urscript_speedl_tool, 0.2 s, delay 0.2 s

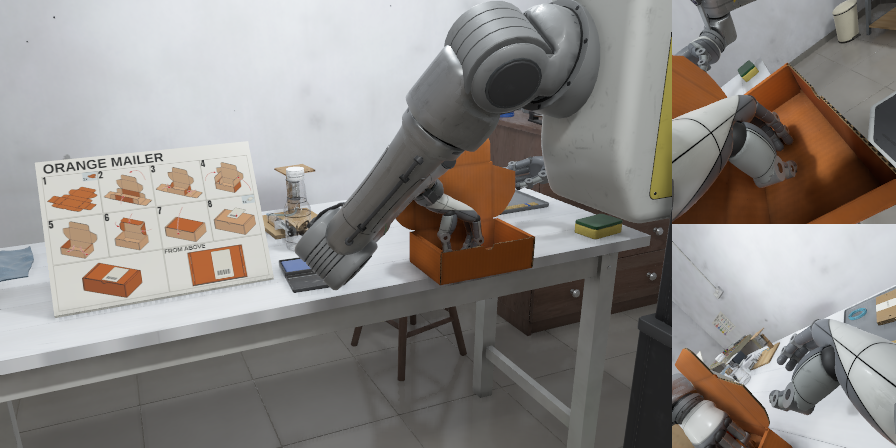R 399 376 1370, -89 24 -39, -42 -7 91, 39, tips 14 23 134, 25 78 135, 6 78 135, -12 79 131. L 250 495 1208, 3 100 -5, -95 1 -32, 24, tips 15 -31 134, 25 -71 135, 6 -70 135, -11 -71 131. Base. Camera 1263, -1 32 95, 100 3 0

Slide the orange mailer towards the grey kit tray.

speedl(in_tool([0.011, -0.079, 0.064, -0.02, 0.03, 0.04]), a=5) # right
rq_move(160) # right
set_thumb([0.000, 0.000, 0.000]) # right
set_index([0.000, 0.000, 0.000]) # right
set_middle([0.000, 0.000, 0.000]) # right
set_ring([0.000, 0.000, 0.000]) # right
speedl(in_tool([0.000, 0.000, 0.000, 0.00, 0.00, 0.00]), a=5) # left
rq_move(195) # left
set_thumb([0.000, 0.000, 0.000]) # left
set_index([0.000, 0.000, 0.000]) # left
set_middle([0.000, 0.000, 0.000]) # left
set_ring([0.000, 0.000, 0.000]) # left
set_base([0.000, 0.000, 0.00])
